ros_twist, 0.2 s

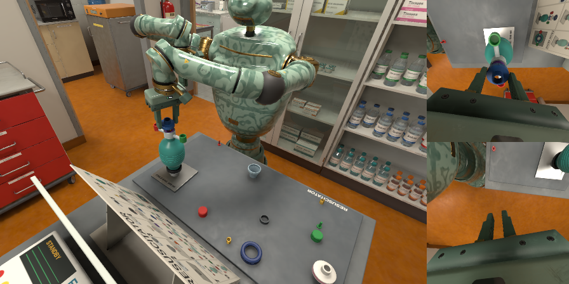R 333 -149 271, 0 0 -100, 94 34 0, 18. L 559 5 255, -4 -14 -99, 97 -25 0, 47. Base. Camera 925 488 625, -62 -49 -61, -63 77 2

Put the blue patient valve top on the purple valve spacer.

right_twist: {linear: {x: 0.000, y: 0.000, z: 0.000}, angular: {x: 0.00, y: 0.00, z: 0.00}}
right_gripper: {position: 0.018}
left_twist: {linear: {x: -0.004, y: 0.000, z: -0.002}, angular: {x: 0.00, y: 0.00, z: 0.00}}
left_gripper: {position: 0.046}
cmd_vel: {linear: {x: 0.000, y: 0.000}, angular: {z: 0.00}}
